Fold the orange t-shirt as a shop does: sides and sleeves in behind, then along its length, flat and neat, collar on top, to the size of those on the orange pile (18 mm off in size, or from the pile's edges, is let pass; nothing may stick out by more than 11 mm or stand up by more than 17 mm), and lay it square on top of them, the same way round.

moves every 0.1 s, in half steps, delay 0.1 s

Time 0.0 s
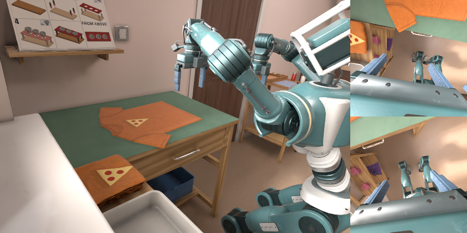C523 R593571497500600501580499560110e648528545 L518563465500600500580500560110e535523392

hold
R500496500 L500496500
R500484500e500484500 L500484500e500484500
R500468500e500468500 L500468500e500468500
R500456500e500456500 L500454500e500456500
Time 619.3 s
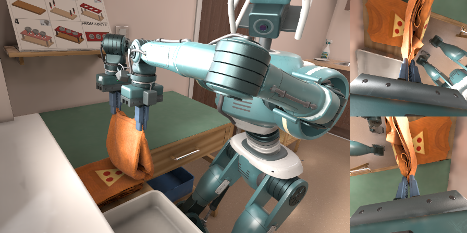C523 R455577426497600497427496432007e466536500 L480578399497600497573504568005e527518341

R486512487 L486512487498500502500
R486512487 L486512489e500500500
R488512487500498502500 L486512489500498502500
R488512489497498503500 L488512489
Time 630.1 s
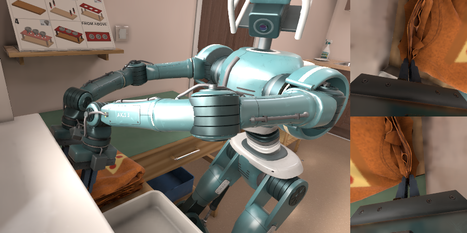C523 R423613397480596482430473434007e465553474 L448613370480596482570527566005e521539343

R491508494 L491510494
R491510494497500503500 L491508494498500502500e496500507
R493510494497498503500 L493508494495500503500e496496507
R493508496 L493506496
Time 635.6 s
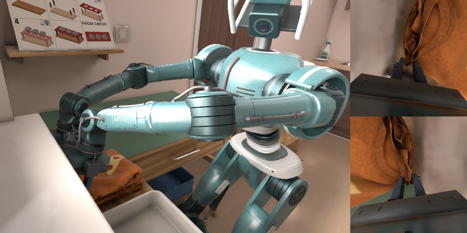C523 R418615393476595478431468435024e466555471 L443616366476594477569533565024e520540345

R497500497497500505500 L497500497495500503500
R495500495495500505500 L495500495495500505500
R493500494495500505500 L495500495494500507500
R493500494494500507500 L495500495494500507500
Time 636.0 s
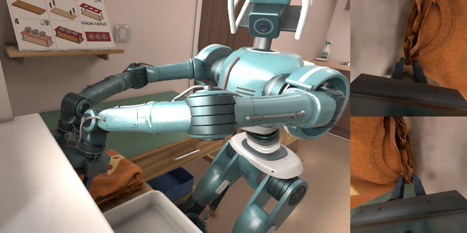C523 R418615392473593475432464436024e465556472 L443616365474593475568536564024e519540345

R493500494492500507500e498496510 L495500495494500507500
R493500494492500507500 L493500494494500507500
R493498494494500507500 L493500494494500507500
R493500492494500507500 L493498494494500507500
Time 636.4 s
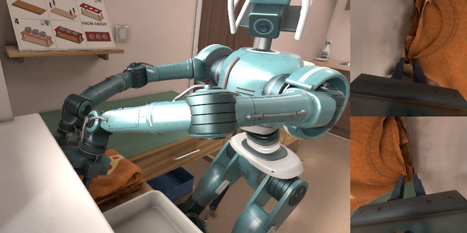C523 R416615391469591471434458438024e465555474 L442616364469591471566543562024e520539345

R493502492494500507500 L493498494492500507500
R493500494494500507500 L493500494495500505500
R493500494494500507500 L493500494495500505500
R491500492495500505500 L491500492495500505500
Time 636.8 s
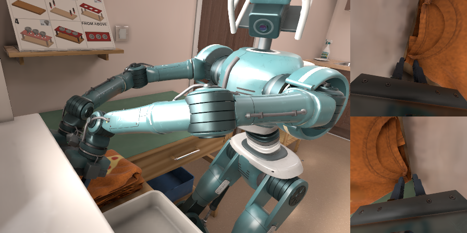C523 R415615390465588467436452440024e465556475 L440616363465588467564548560024e519539346

R491502492495500505500 L491500492494502507500
R491500492495500505500 L491500492494500507500
R491502494495500505500 L491498492495500505500
R491500494495500505500 L493498494495500505500
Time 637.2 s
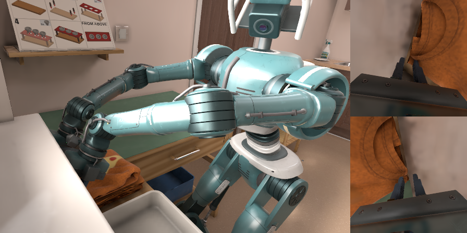C523 R414614388461585464438447442024e465557475 L439616361461585464562553558024e519539346

R493502494495500505500 L493500492495500505500
R495502495 L495500495
R495502495497500503500 L495500495498500502500
hold
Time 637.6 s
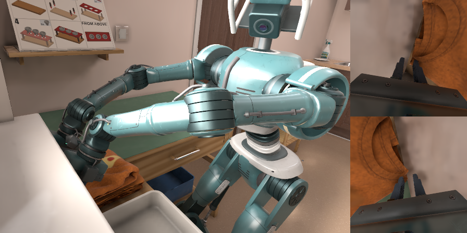C523 R412615387459583461440444443024e465558475 L437615360458582461560557556024e519539346

hold
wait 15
R500500500
R500498500 L500500500
L502496502
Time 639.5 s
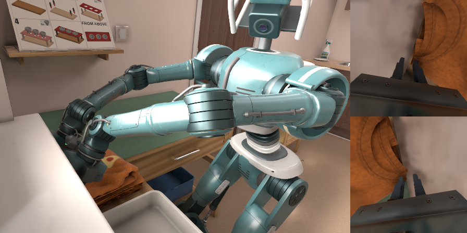C523 R412614387458582461440443444024e465558475 L437615360458582461560557556024e519540346

R500494502 L502492502e500490502
R502490502 L503490503e500486502
R503488503 L503488503
R505486505 L505486503
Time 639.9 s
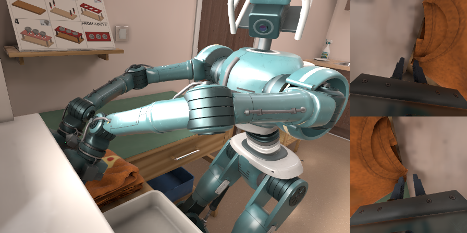C523 R412613387458582461440443444024e465557476 L437614360458582461560557556024e519538347

R505484505500500498500 L507484506502498498500
R507480508503500495500 L509482508505498495500
R510476510508500493500 L512476511508500493500
R515468516508500491500 L516470514508500491500
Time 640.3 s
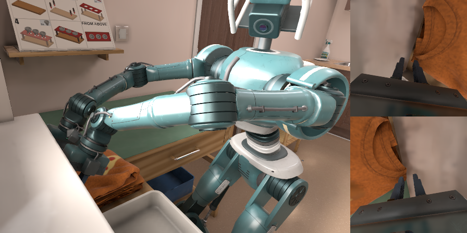C523 R413610388459583462439444443024e465556477 L439611361460583462560556557024e520536346

R521464519508500490500 L521464519508500490500
R522460523510500490500 L524462522510500490500
R524460522510500490500 L526462524510500490500
R526462522511500488500 L526462524511500488500
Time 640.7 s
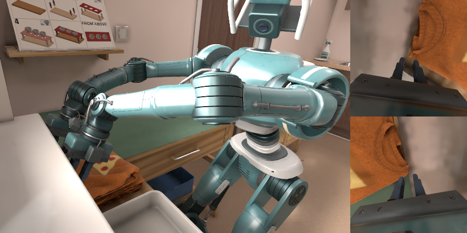C523 R417603392465588467436452440024e464551479 L443603365465588468564548561024e521531343

R526468522511500488500 L524466523511500488500
R524472522510500490500 L522472521510500490500e504480499
R523476517510500490500 L520476521508500490500
R523478517508500490500 L520480521508500490500
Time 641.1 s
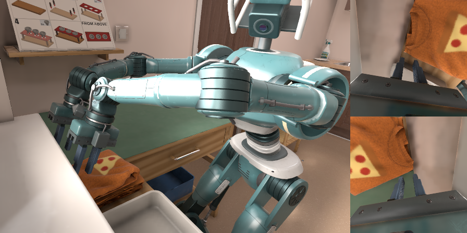C523 R422595397472592474432462437024e464546481 L448596370472593475567538564024e523527342

R521482515509500488500e498480500 L518482520510500490500
R521484517511500488500 L518484520511500488500
R521482515510500490500 L518484520511500488500
R523484515510500490500 L518484522510502490500
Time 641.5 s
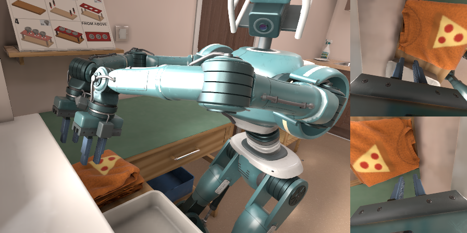C523 R427591400480596481430472435024e464542481 L452592374480596481570528566024e523525342

R523486515511500488500 L516484520510500490500
R523486515511498488500 L518486520511500488500
R521488517510498490500 L518490520511500488500
R521490517510500490500 L516492522508500490500
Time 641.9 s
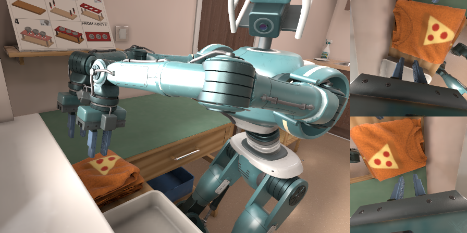C523 R432588404487598488428483433024e464540480 L456588379487599489572517568024e523525342

R520494512508500490500 L512494519508500491500
R514496509508500491500 L511496517508500493500
R510498508505500495500 L508498510506500493500
R507500506503500497500 L507500508503500495500
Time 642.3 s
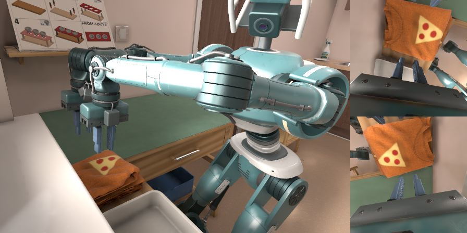C523 R436586406494600494427492432024e464539479 L458587383494600495573508568024e523526343

R503500505
hold
hold
L500500500
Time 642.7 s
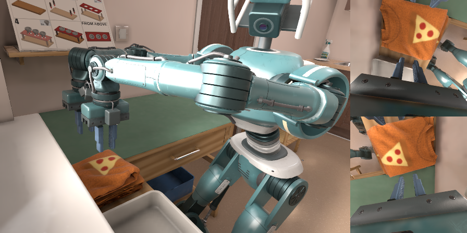C523 R437586407496600496427494432024e464539480 L459587384496600496573505568024e523526343

hold
L497504495500500502500
L493508492497500503500
L490512488495500505500
L489516485494500507500
L486520481492500510500
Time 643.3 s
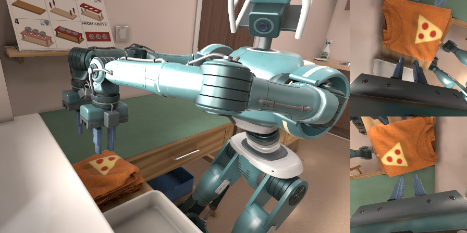C523 R437586407496600496427494432024e464539480 L458588382494600494573508568024e523527343

L483524476489500512500
L481526475489500512500e500500500
L482526478489500512500
L484524480487500512500
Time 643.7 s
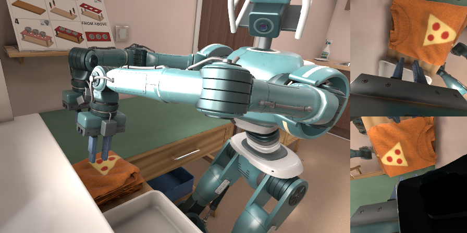C523 R437586407496600496427494432024e464539480 L455593378486598488571518567024e523527342

L485526483487500512500
L485526484489500512500
L487526485489500512500
L489526485492500510500
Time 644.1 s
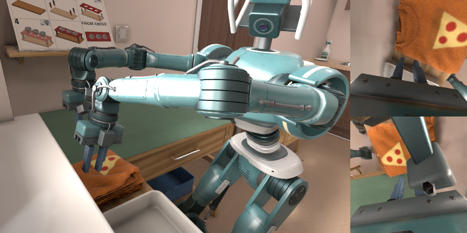C523 R437586407496600496427494432024e464539480 L451599374478595479569530565024e522529342

L488526487494500509500
L488526487494500507500
L490528490492500507500
L490528490492500507500
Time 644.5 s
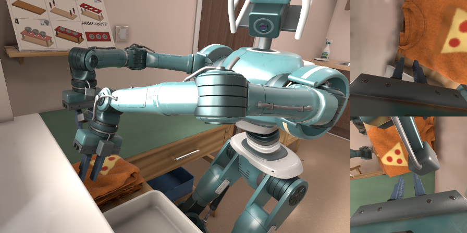C523 R437586407496600496427494432024e464539480 L449605371472592474567538563024e522531342

L492526490494500507500
L493524492494500507500
L495520495495500505500
L497514497497500503500
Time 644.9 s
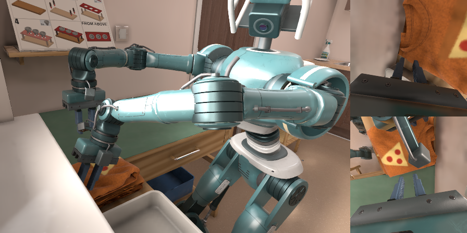C523 R437586407496600496427494432024e464539480 L447610369467590470565544561024e521534343

L497510497e497500505
L498506500500500502500
hold
hold
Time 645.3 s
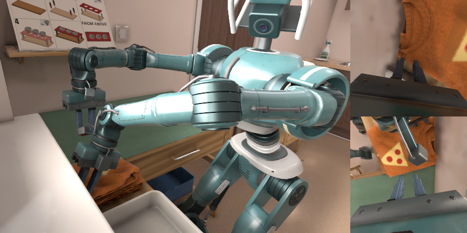C523 R437586407496600496427494432024e464539480 L447613369466589469564547561024e521535344

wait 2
L500502498
L500506498
L502510500
L502510500498500500500
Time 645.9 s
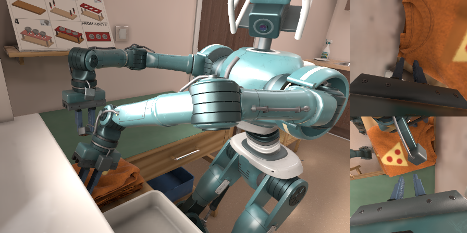C523 R437586407496600496427494432024e464539480 L447613368465588468564547561024e521535344

L500512500
L500512500
L500512500
L500510500
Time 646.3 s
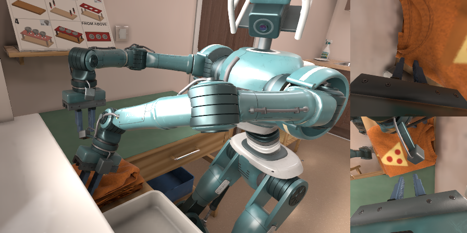C523 R437586407496600496427494432024e464539480 L447616368466588468564547560024e520536344

L500512498
L500500500
hold
hold
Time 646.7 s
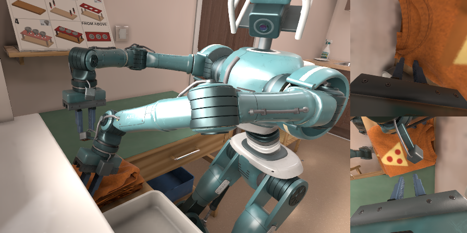C523 R437586407496600496427494432024e464539480 L447616369465588468564547560023e520537344

hold
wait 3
L498500498
hold
L497502495
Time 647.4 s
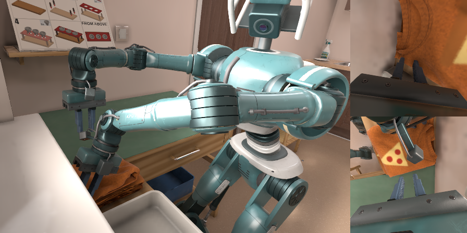C523 R437586407496600496427494432024e464539480 L447616368466588468564547560024e520537344

L495502495
L493502494
L491500494
L491500492
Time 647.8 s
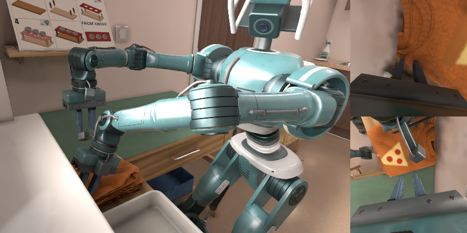C523 R437586407496600496427494432024e464539480 L446616368466588468564547560024e520537344

L493502492500500498500
L493502492
L495500495
L497502497
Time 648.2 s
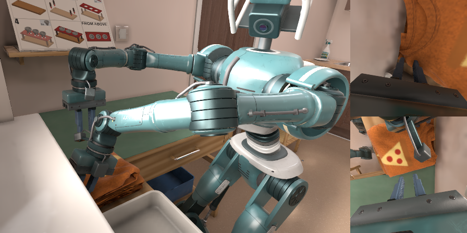C523 R437586407496600496427494432024e464539480 L445616366466589468565546561024e520538345

L497502497
hold
hold
L500500500
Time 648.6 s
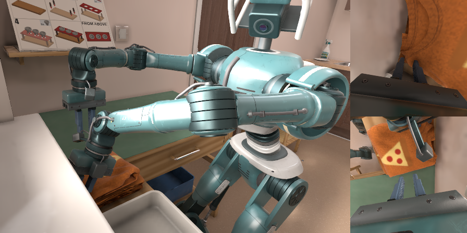C523 R437586407496600496427494432024e464539480 L444616366466589468565546561024e520538345

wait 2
L500498500502498500504
L500496500
L502492500502498502500
L503488503503496503500
